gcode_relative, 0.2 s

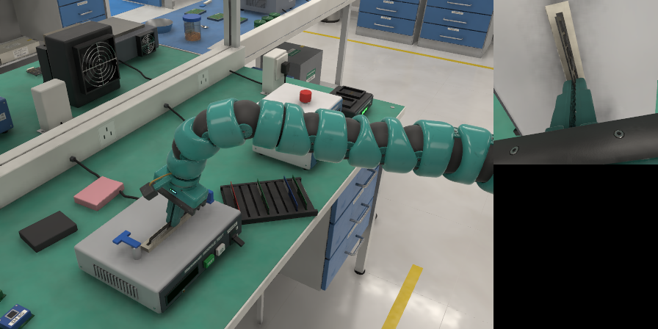R 797 -487 109, 20 -19 -96, 68 -68 28, 3. Camera 826 358 797, -19 -82 -55, -98 22 1

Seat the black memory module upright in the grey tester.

G91 G1 X0.6 Y0.2 Z0.0 A0.0 B0.0 C0.0 S18.3
